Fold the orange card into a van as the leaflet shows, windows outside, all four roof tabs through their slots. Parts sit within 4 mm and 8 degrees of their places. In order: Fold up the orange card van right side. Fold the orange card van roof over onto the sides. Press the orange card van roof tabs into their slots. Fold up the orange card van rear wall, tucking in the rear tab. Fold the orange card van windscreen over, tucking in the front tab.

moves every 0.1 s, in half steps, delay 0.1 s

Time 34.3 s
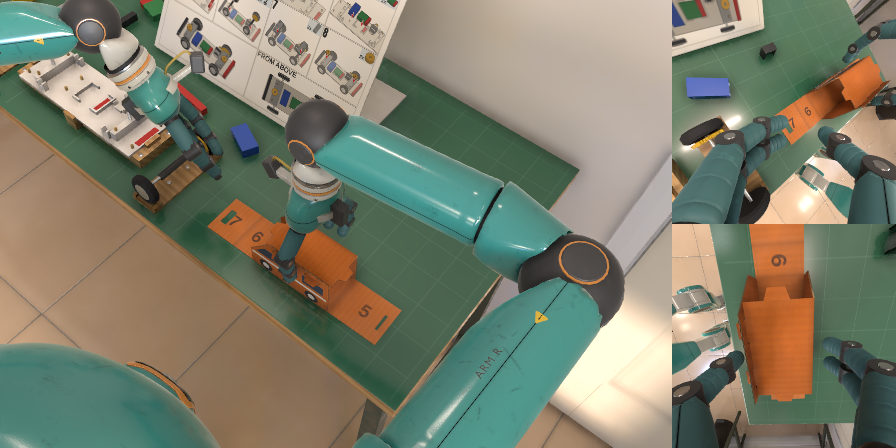C557 R502698371500600500560500580082t500450645i512547647m488550647e562636326 L462690406556580481520464409031t500545646i512496646m488496647e363640386

R501514502t500501500i500502500m500500499 L485476521500552443500t500495500
R500514500t500499500 L487480517498548449500t500495500
R498510501t500498500 L490482514499540458500t500495500
R500508500t500499500 L494486509500530469500t500495500e530526510
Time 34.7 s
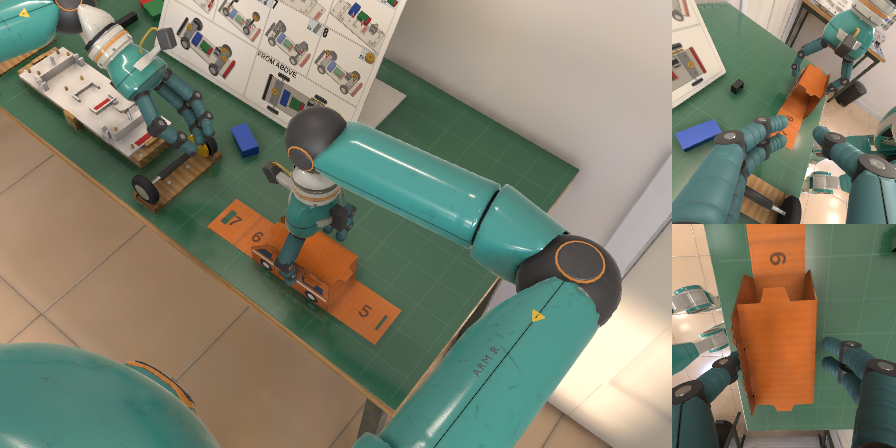C557 R502700372500600500560500580081t500450645i512548647m488549646e562637326 L459684409572554456472464411026t500539646i512496646m488496647e362652384

R500506500m500500501 L497492507499520479500t500495499
L499496503500512488500t500495499
Lt500495500
Lt500496500
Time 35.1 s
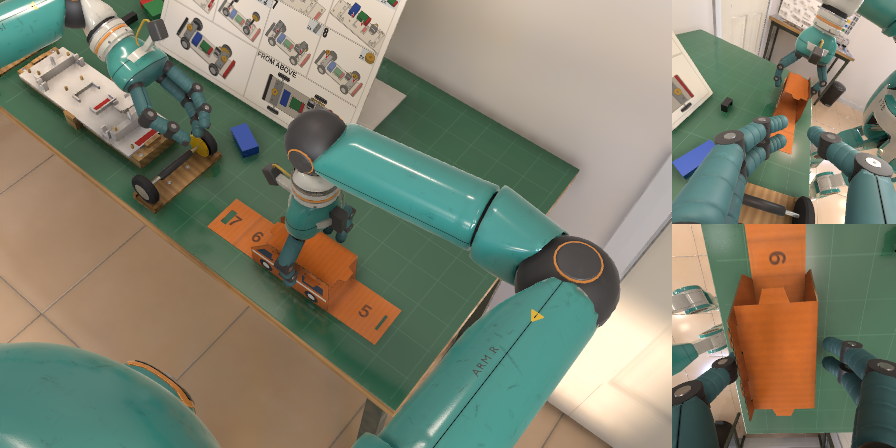C557 R502701372500600500560500580082t500450645i512549647m488549647e561638326 L459682410572543446455469416020t500533645i512496646m488496647e367656386

L500500500t500496500
Lt500495500
hold
Lt500495500
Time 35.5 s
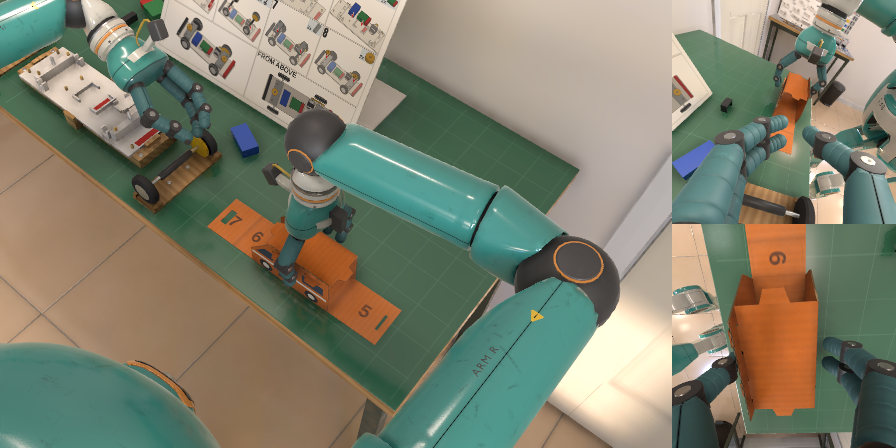C557 R502701372500600500560500580082t500450645i512549647m488549647e561638326 L459682410572543446456469416014t500527645i512496646m488496647e367656386

R499500498 Lt500495500
Lt500495500
Lt500495500
Lt500495500
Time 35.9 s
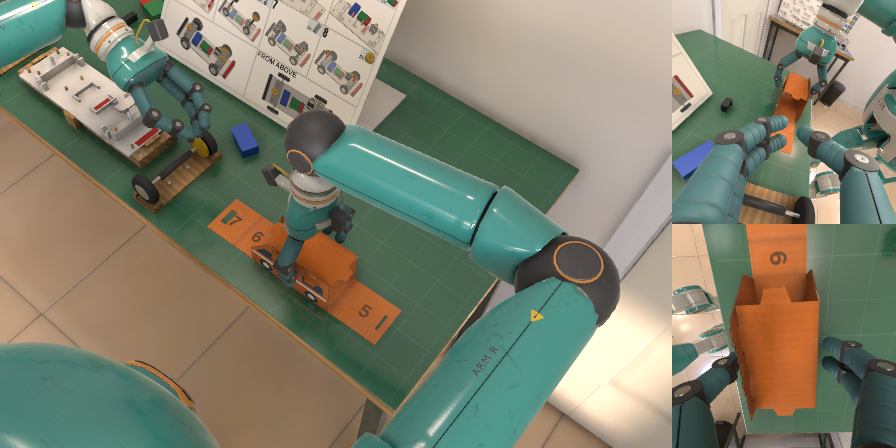C557 R501701372500600500560500580082t500450645i512549647m488549647e561638326 L459682410572544446456469416009t500522645i512496646m488496647e367656386

Lt500495500
Lt500495500
Rt500502500i500499500m500499500 Lt500495500
Rt500505500i500495500m500496500 Lt500495500
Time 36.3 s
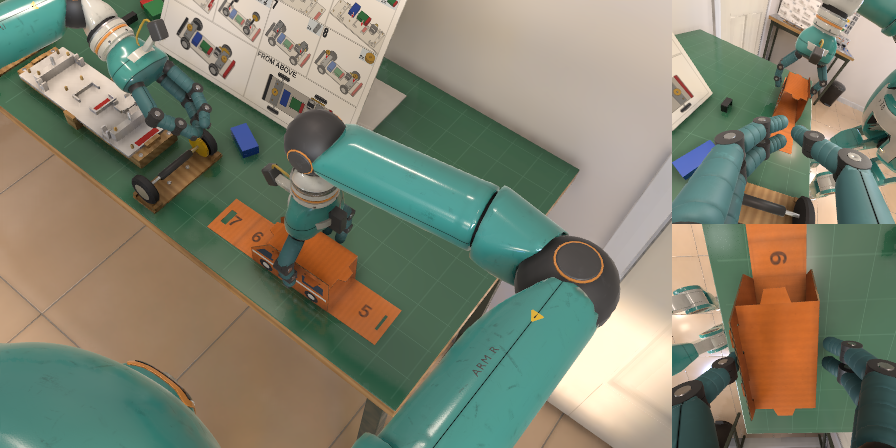C557 R501701372500600500560500580082t500450645i512549647m488549647e561638326 L459682410572544446456469416002t500515645i512496646m488496647e367656386

Lt500495500
Ri500495498m500496499 Lt500495500
Rt500502499i500495495m500496497 Lt500495500
Rt500502498i500495493m500495495 Lt500495500
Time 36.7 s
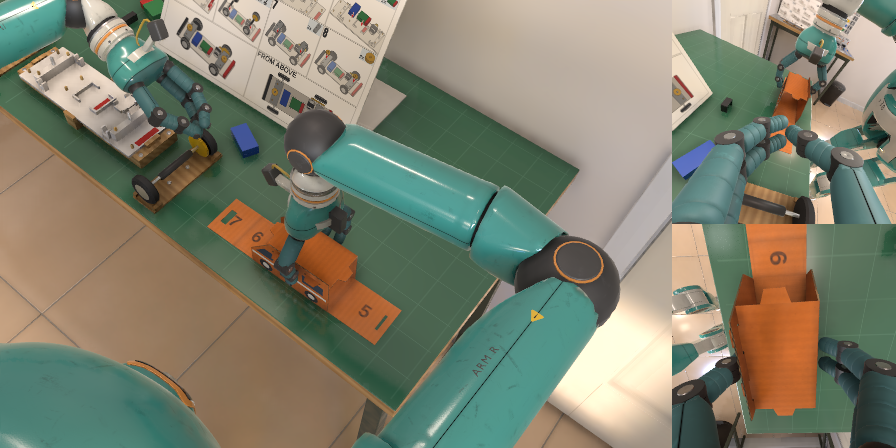C557 R502701372500600500560500580072t500455645i512543646m488544646e561638326 L459682410572544446456469416000t500509645i512496646m488496647e367656386

Rt500503496i500496493m500495493 Lt500496498i500504498m500504498
Rt500505493i500496493m500496493 Lt500486493i500512495m500512495
Rt500502497i500501500m500496493 Lt500478486i500518490m500518490
Rt500508500i500495501m500496501 Lt500485492i500512494m500512494
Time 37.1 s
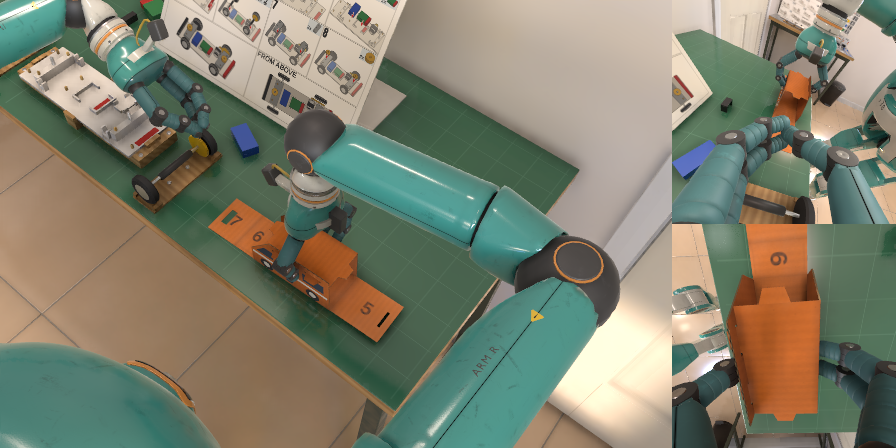C557 R502701372500600500560500580064t500457640i512538637m488539638e561638326 L459682410572544446456469416000t500505644i512499645m488499645e367656386

Rt500519499i500487499m500489501 Lt500493496i500506497m500506497
Rt500529494i500480495m500481499 Lt500501500i500500501m500500501
Rt500529492i500479494m500479496 Lt500502501i500498501m500498501
R500492500t500528489i500479492m500478494 Lt500501500m500499500
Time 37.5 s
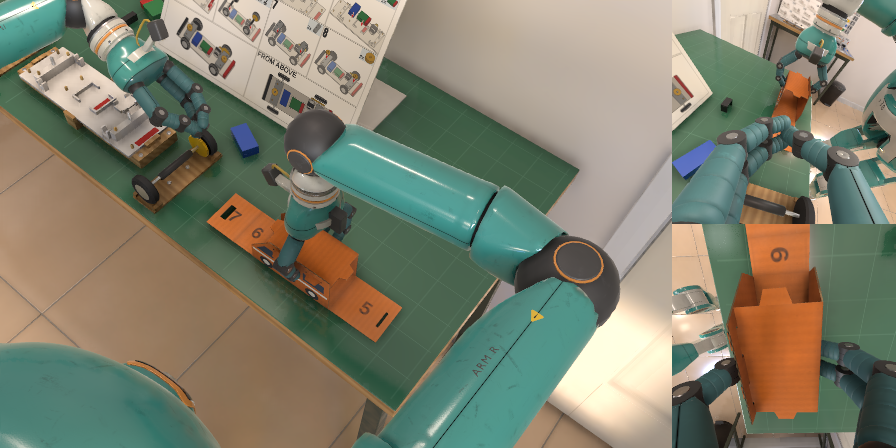C557 R501701372500600500560500580061t500460642i512538639m488538640e561638326 L459682410572544446456469416000t500506644i512498646m488498646e367656386

R500480500i500479493
R501462502m500479494
R502444503t500529490m500480495
R506428506
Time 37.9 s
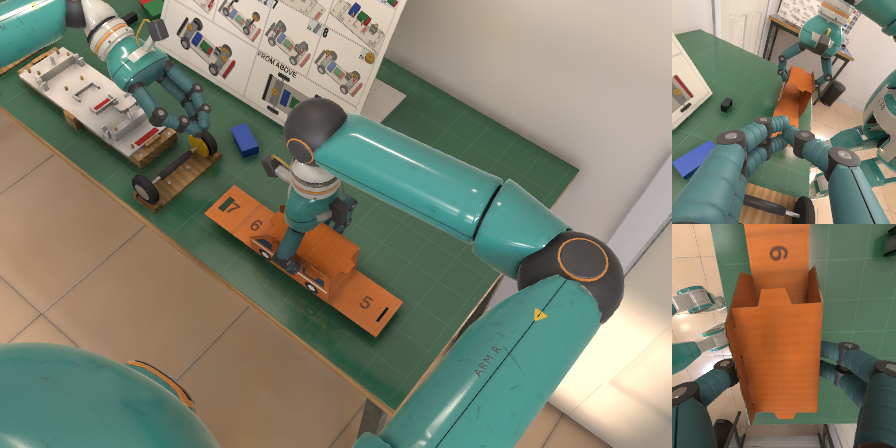C557 R502695372500600500560500580061t500459641i512537638m488537639e561636326 L459682410572544446456469416000t500506644i512497646m488498646e367656386

R509416511
R509416514500486500500 Li500501500
R509424514500466500500
R509438514500444500500e493472500 Lt500499500
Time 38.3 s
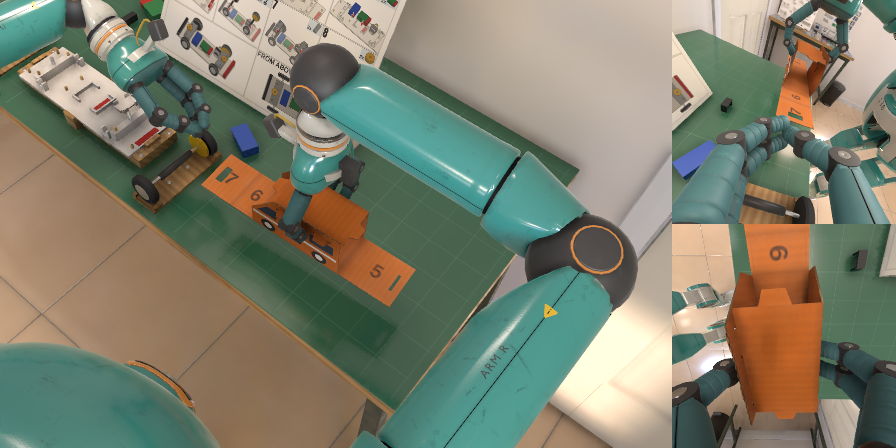C557 R503678374500600500553500585060t500460641i512537638m488537639e561628325 L459682410572544446456469416000t500506644i512498646m488498646e367656386

R509452514500422500500e492482503 Lm500501500
R506468510500408500500e495494503
R504482507498400501500e498500501
R503490505501396502500
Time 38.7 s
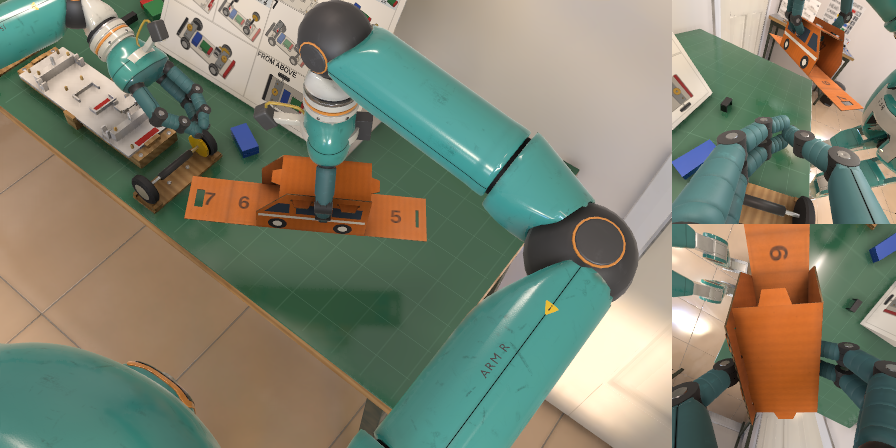C557 R505668376500600500496500600060t500460641i512537638m488537639e559624326 L459682410572544446456469416000t500506644i512498646m488498646e367657386

R501498502501394502500
R500502500500394500500
R500500500500396500500
R500500500500396500500e500500500
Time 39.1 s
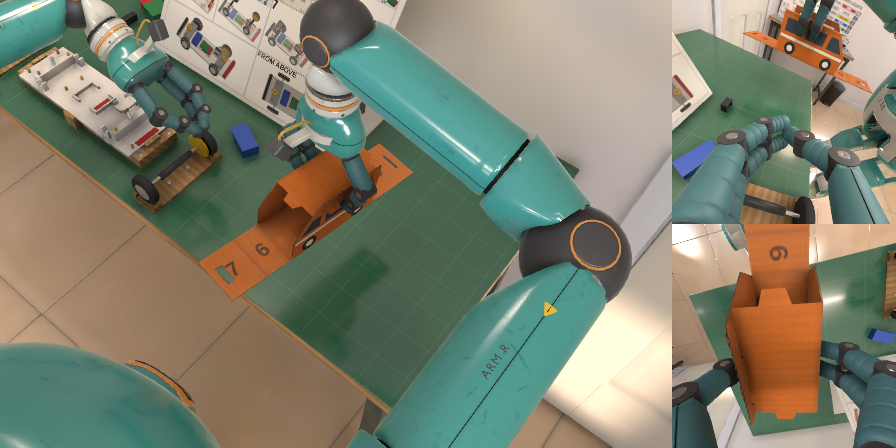C557 R505667377500600500425500567060t500460641i512537638m488537639e559626326 L459682410572544446456469416000t500506644i512498646m488498646e367656386

R500502500501394502500e503482493
R500500500501394502500
R500498500501394502500
R500500500500396500500e499510503
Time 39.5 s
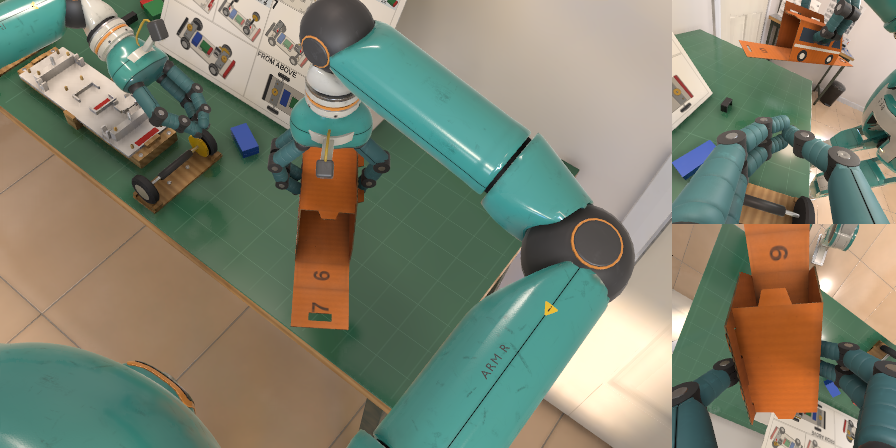C557 R505667377500600500400500493060t500460641i512537638m488537639e559625326 L459682410572544446456469416000t500506644i512498646m488498646e367656386

R500500500500396500500
R500500500500408500500e498498501
R500502500501428502500e503482493
R500500500501456502500
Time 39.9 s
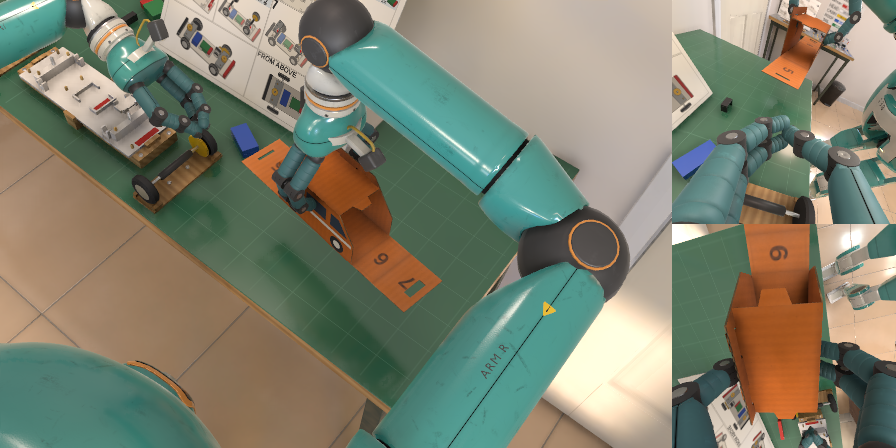C557 R505668377500600500430500429060t500460641i512537638m488537639e559626327 L459682410572544446456469416000t500506644i512498646m488498646e367656386

R500498500500482500500
R500500500
hold
hold
L507504493
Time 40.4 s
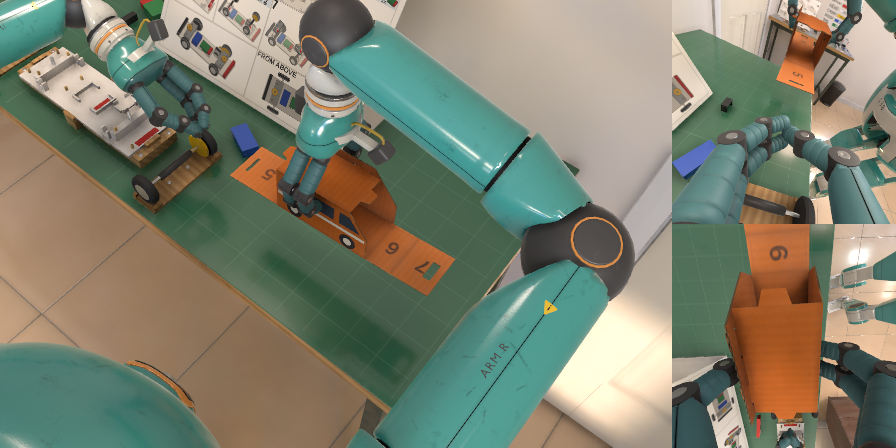C557 R505668377500600500440500420060t500460641i512537638m488537639e559624326 L459682410572544446456469416000t500506644i512498646m488498646e367656386

Rt500528491i500479492 L518510484
L529516475
L535520469
L539520464500498500500
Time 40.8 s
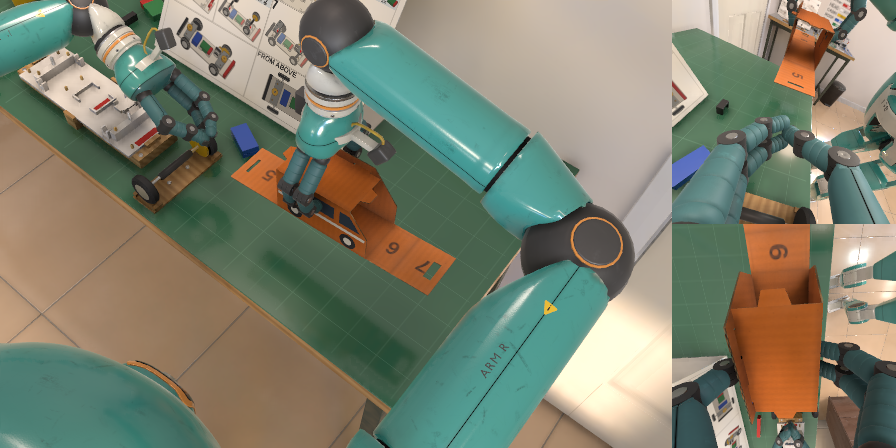C557 R505668377500600500440500420060t500459641i512537637m488537639e559624326 L462684407572544446456469416000t500506644i512498646m488498646e368658386

L540520463
L543514463
L544504465499500498500
L537484472e510492505
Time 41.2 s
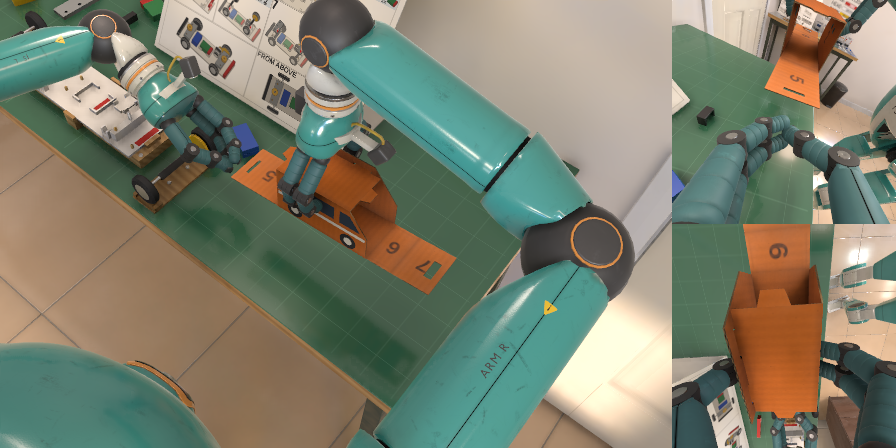C557 R505668377500600500440500420060t500459641i512536637m488537639e559624326 L471688399572544447456469416000t500506644i512498646m488498646e369661386

L523462481
L514450489
L515448490
L522450486
